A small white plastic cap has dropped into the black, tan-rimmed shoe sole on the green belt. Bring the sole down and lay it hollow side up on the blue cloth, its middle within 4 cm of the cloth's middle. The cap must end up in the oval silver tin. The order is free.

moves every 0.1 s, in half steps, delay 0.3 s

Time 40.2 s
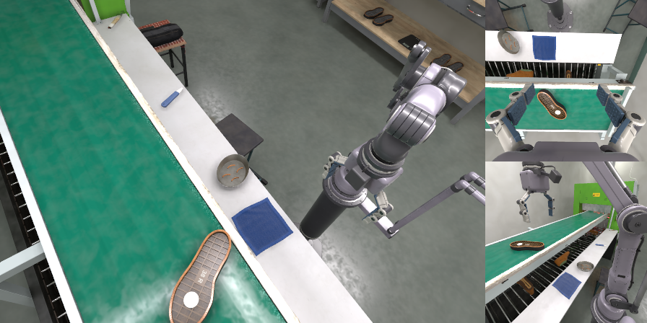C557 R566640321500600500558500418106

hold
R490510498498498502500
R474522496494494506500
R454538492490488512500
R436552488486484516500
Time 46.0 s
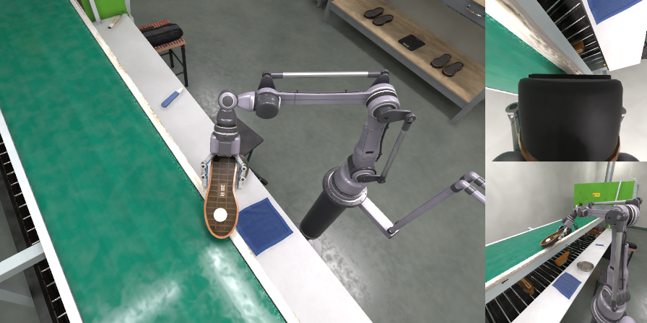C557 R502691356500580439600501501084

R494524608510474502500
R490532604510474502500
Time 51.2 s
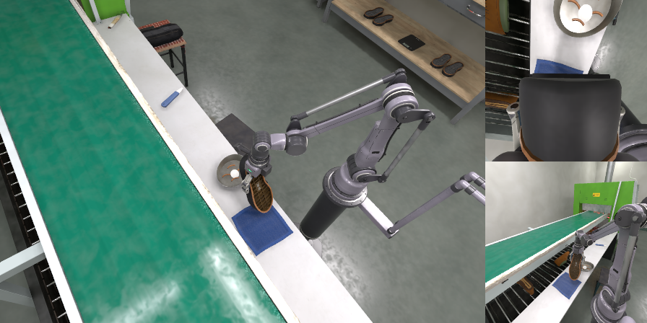C557 R532739379506600494568500573083

R544532430478500476500
R538536440480500478500
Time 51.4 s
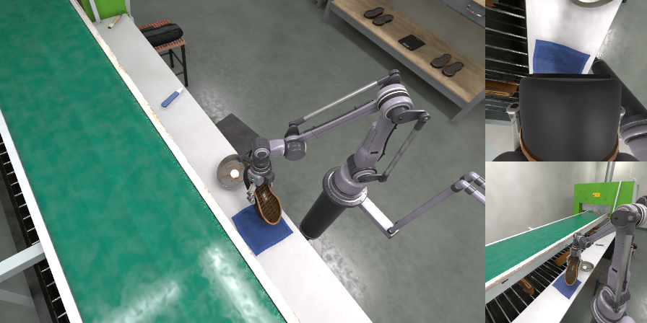C557 R538742370515598485568500573083

R526542456486500484500
R516546472490500490500
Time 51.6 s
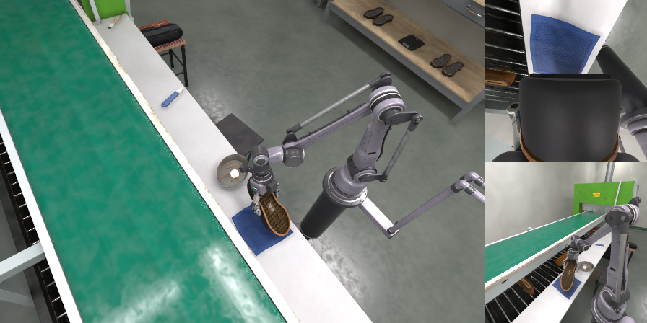C557 R543745362525594477568500573083

R506544490
R496540502
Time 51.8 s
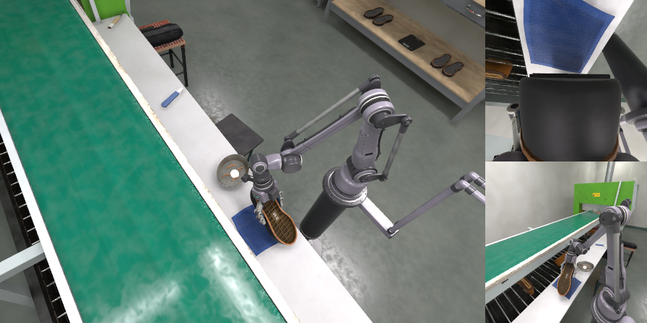C557 R547750356532590471568500573083

R490534510
R486530512
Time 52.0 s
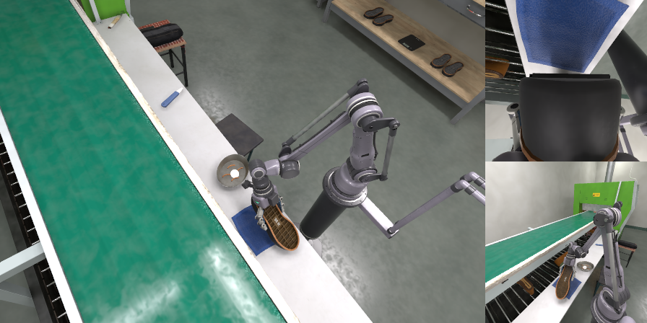C557 R548754354534589469568500573083

R486528512
R486528512
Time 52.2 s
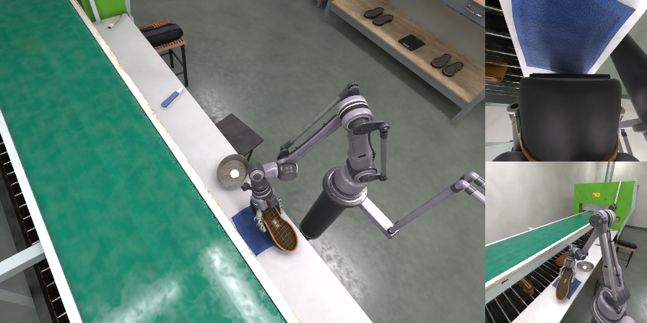C557 R548758354534588468568500573083

R486528512
R486528512
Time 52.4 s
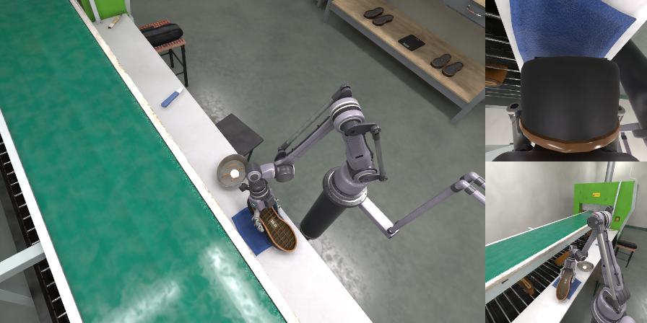C557 R546763355534588468568500573083

R486526512
R488526512
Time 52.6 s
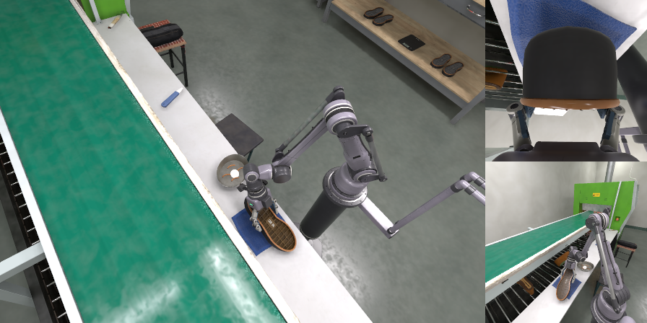C557 R544766357534588468568500573083

R488526512
R488524512
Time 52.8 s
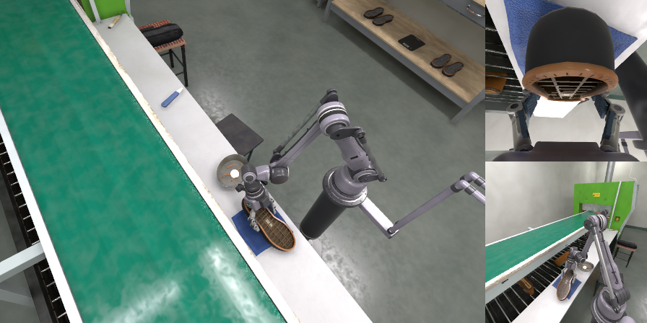C557 R543769358534588468568500573083

R492514508
hold
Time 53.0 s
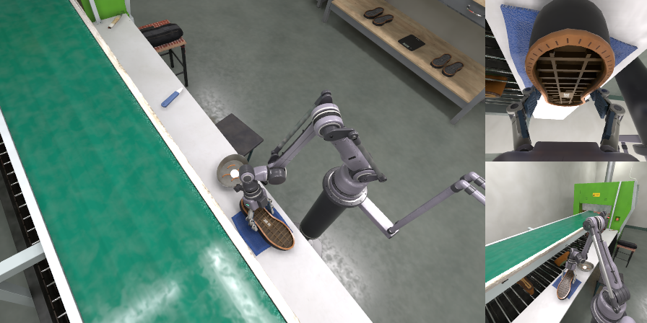C557 R542772359534588468568500573083

R500500500
hold
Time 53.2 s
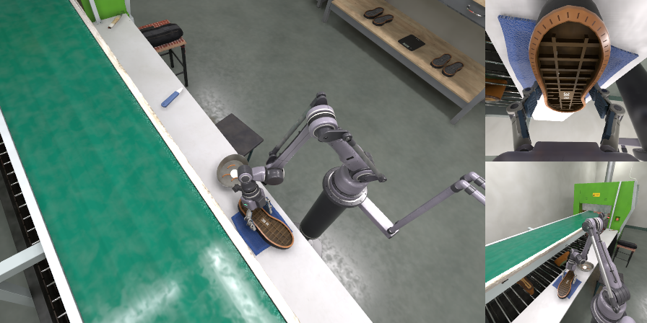C557 R541775361534588468568500573083

hold
R500504500
R500506500
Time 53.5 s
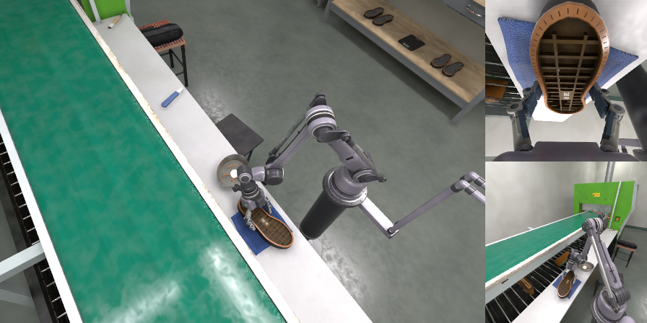C557 R540775361534588468568500573083

R500498500
hold
hold
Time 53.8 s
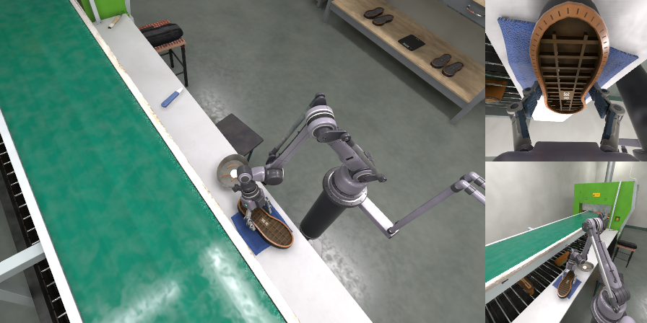C557 R540775361534588468568500573083

hold
hold
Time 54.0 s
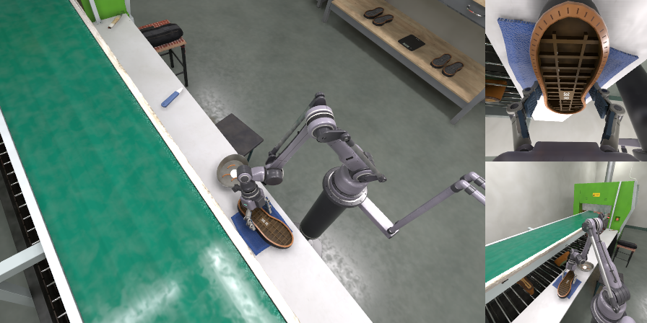C557 R540775361534588468568500573083

hold
R500500500500500500523
hold
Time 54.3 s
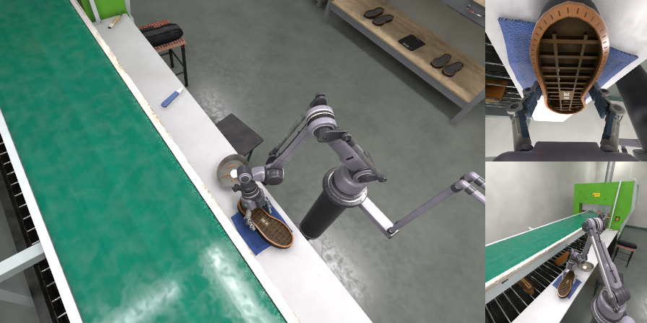C557 R540775361534588468568500573083

hold
hold
R500496500
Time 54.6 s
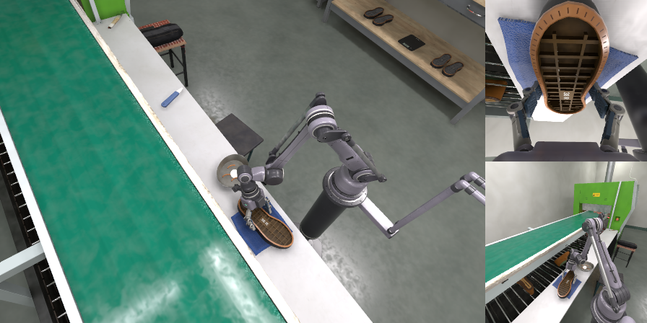C557 R540775361534588468568500573083

R498482502
R496466504
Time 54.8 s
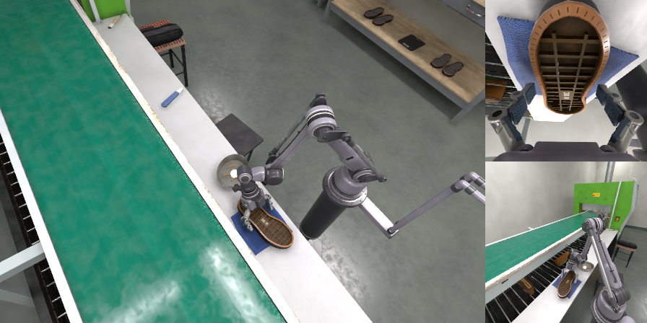C557 R540775361534588468568500573106

R494448506502500500500
R492434506502500502500
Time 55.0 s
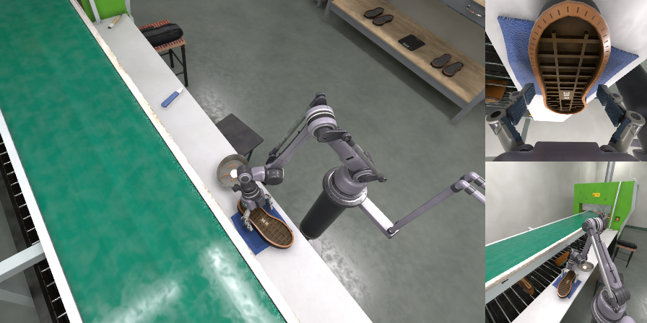C557 R540775361534588468568500573106

R492430508504500504500
R492434508504500504500
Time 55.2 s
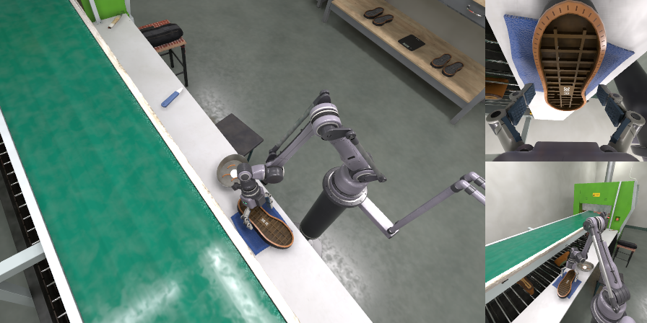C557 R540771361534588468568500573106

R492448506502500504500
R494466504502500504500
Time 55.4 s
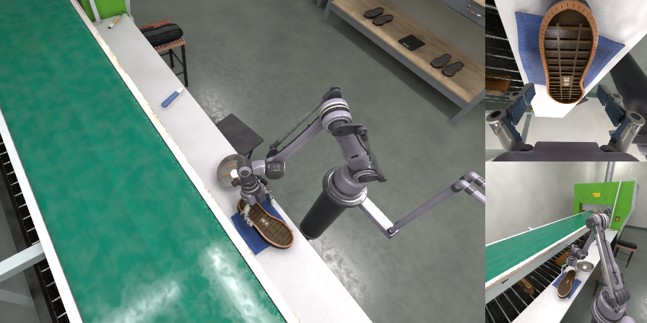C557 R539763362534589469568500573106

R498484502
hold
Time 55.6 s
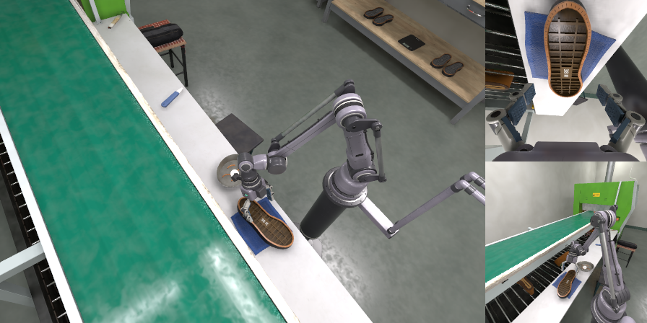C557 R538756363532590471568499573106

R500500500
hold
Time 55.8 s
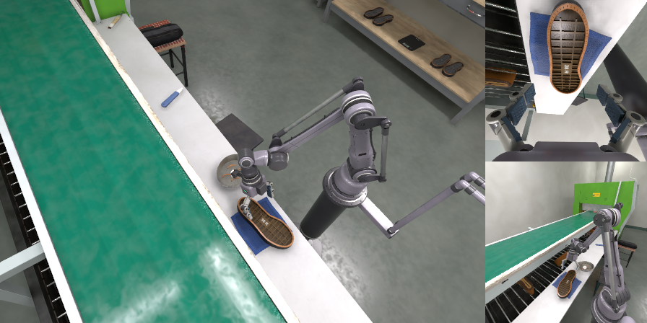C557 R537752363531591472568500573106

hold
hold
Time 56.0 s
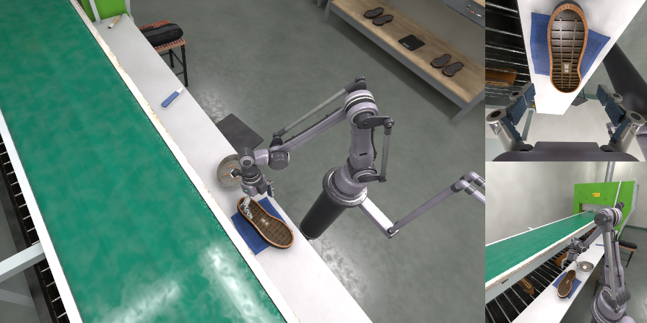C557 R537751363531591472568500573106

hold
hold
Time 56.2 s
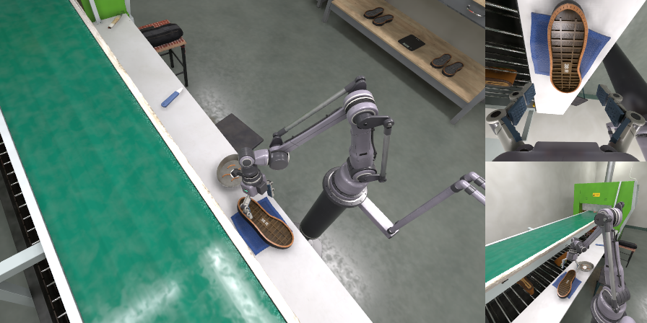C557 R537751363531591472568500573106

hold
hold
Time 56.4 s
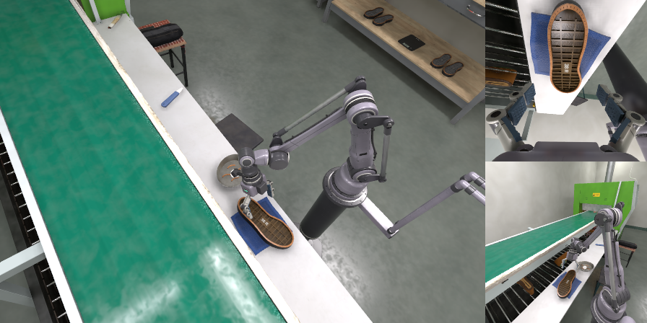C557 R537751363531591472568500573106

hold
hold
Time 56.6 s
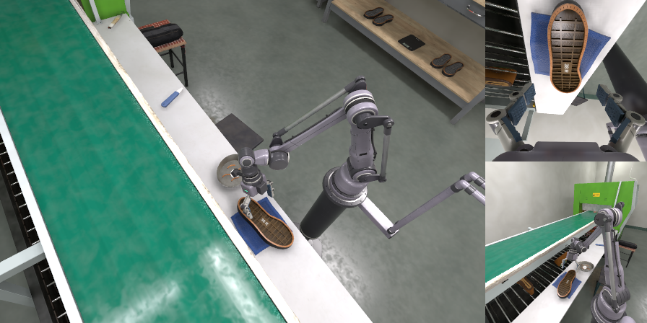C557 R537751363531591472568500573106

done
